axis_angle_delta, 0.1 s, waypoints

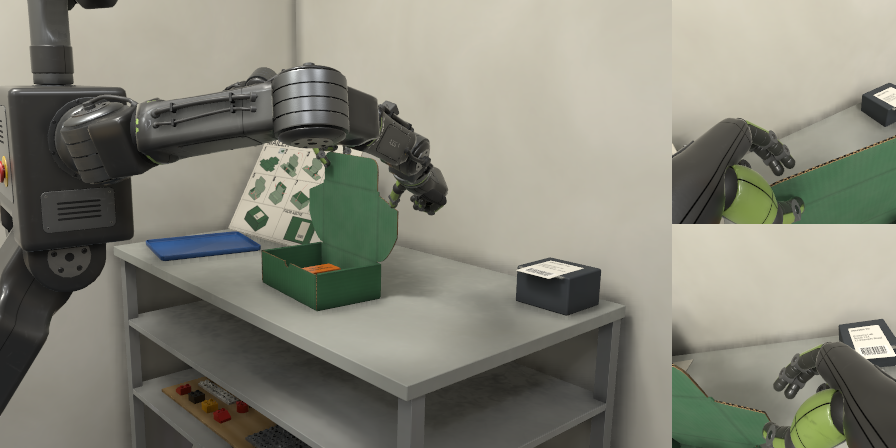R 598 -195 212, 8 76 -64, 99 -11 -1, 32, tips 15 23 125, 23 71 126, 6 71 126, -10 40 66, -22 39 59. L 607 69 267, 11 -42 -90, -99 0 -12, 29, tips 15 -25 124, 23 -69 126, 6 -70 126, -10 -40 66, -21 -39 60. Base. Camera -220 -1234 442, 53 83 -20, 84 -54 0

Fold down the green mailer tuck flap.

right position: -0.2 0.1 0.1; rotation: -0.49 -0.62 0.61 0.4; thumb: 0.0 0.0 0.0; index: 0.0 0.0 0.0; middle: 0.0 0.0 0.0; ring: 0.1 0.1 0.0; little: 0.0 0.0 0.1
left position: 0.0 0.0 0.0; rotation: 0.40 -0.20 -0.89 0.7; gripper: 2.9; thumb: 0.0 0.0 0.0; index: 0.0 -0.1 0.0; middle: 0.0 0.0 0.0; ring: 0.0 0.0 -0.1; little: 0.0 -0.1 0.0
base: 0.0 0.0 0.0
